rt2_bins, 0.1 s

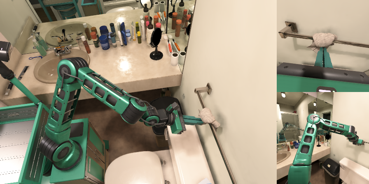R 1020 -72 1054, 88 0 -47, 0 -100 0, 3. Camera 747 -408 1835, 0 59 -81, 99 -11 -9

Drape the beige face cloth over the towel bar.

0 128 128 128 128 128 128 250
